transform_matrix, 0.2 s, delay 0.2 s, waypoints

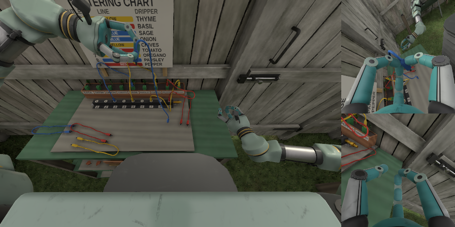R 479 -300 161, 97 10 -22, 10 -100 -1, 17, tips 0 -34 147, 8 4 147, -6 3 146. L 448 91 474, -2 -93 -36, -100 4 -4, 7, tips 0 24 131, 5 1 132, -5 0 131. Base. Head 0 53. Camera 99 -1 632, 60 0 -80, 0 -100 0
right matrix: 0.221 0.098 0.970 0.479 0.016 -0.995 0.097 -0.300 0.975 -0.005 -0.221 0.161; gripper: 0.017; thumb: 0.000 -0.034 0.147; index: 0.008 0.004 0.147; middle: -0.006 0.003 0.146
left matrix: -0.048 -0.999 -0.021 0.448 -0.354 0.037 -0.934 0.091 0.934 -0.037 -0.355 0.474; gripper: 0.007; thumb: 0.000 0.024 0.131; index: 0.005 0.001 0.132; middle: -0.005 0.000 0.131
base: 0.000 0.000 0.000
head: -0.002 0.921

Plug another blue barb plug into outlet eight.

right matrix: 0.220 0.098 0.970 0.480 0.016 -0.995 0.097 -0.300 0.975 -0.006 -0.221 0.161; gripper: 0.016; thumb: 0.000 -0.035 0.145; index: 0.007 0.004 0.147; middle: -0.005 0.003 0.145
left matrix: -0.048 -0.999 -0.021 0.447 -0.354 0.037 -0.935 0.091 0.934 -0.037 -0.355 0.473; gripper: 0.020; thumb: 0.000 0.012 0.124; index: -0.018 0.011 0.106; middle: 0.019 0.011 0.107
head: 0.000 0.920
